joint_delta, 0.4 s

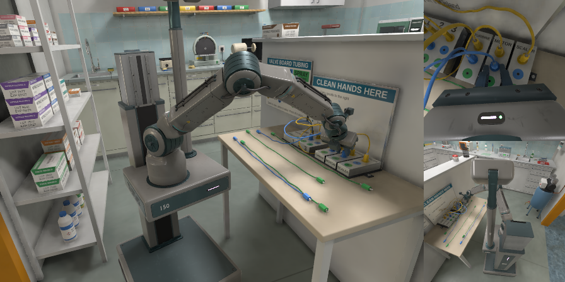R joints -24 49 44 89 -5 24 -47, 388 592 767, -10 63 -77, 99 16 0, 24. Torso joints 320. Base. Camera 884 -295 1193, -79 48 -37, 53 84 -5

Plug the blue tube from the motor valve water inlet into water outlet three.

R545384493560523549553500 B500500500
